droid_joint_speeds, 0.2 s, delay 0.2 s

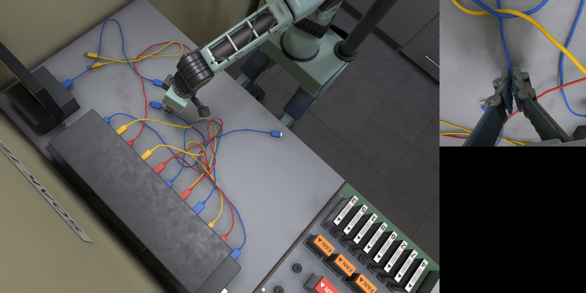R joints -18 29 -31 90 1 58 64, 570 -108 854, 9 -25 -97, 96 29 1, 2. Torso joints 163. Base. Camera 851 229 1786, -31 -15 -94, -69 71 12

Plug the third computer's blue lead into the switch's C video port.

[-0.03, -0.02, -0.01, 0.05, -0.02, -0.05, 0.03, 0.89, 0.000, 0.000, 0.000, 0.00]
